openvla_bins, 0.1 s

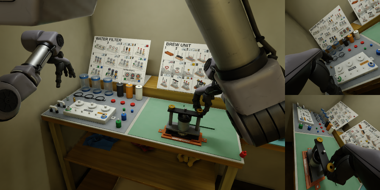R 246 64 765, 0 89 46, -37 -42 82, 21, tips 14 28 124, 22 66 125, 5 62 125, -12 43 56, -28 40 51. L -356 -70 839, -1 88 47, -18 46 -87, 96, tips 15 12 123, 26 -105 124, 5 -106 125, -16 -106 122, -40 -102 103. Base. Camera 569, 1 -88 -47

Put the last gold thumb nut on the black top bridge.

128 128 128 128 165 148 15 129 127 129 128 128 128 128 128 128 128 126 136 129 126 134 128 128 128 128 128 128 255 128 128 128 128 128 128 128 128 128 128 128 128 128 128 128 128 128 128
